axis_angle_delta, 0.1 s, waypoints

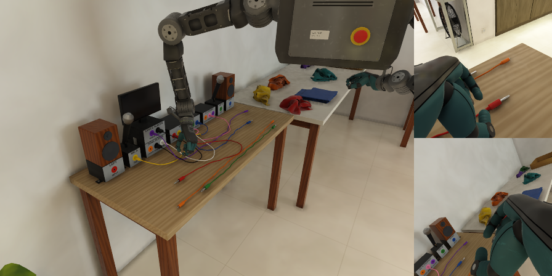R 345 -98 369, 8 89 -44, 99 -2 15, 9, tips 18 30 106, 18 64 108, 7 43 75, -10 40 66. L -41 536 97, -37 26 -89, 53 85 3, 9, tips 17 -30 107, 18 -64 108, 6 -43 74, -10 -40 66. Base. Camera -986 45 726, 83 32 -46, 36 -93 -1

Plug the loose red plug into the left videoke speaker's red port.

right position: 0.0 0.0 0.0; gripper: 1.0; thumb: 0.0 0.0 0.0; index: -0.1 0.0 0.0; middle: 0.0 0.0 0.0; ring: 0.0 0.0 -0.1
left position: -2.0 -3.3 -5.3; rotation: -0.05 0.17 0.98 12.7; gripper: 0.9; thumb: 0.0 0.0 -0.1; index: 0.0 0.0 0.1; middle: 0.0 -0.1 -0.1; ring: 0.0 -0.1 0.0
base: 0.0 0.0 0.0
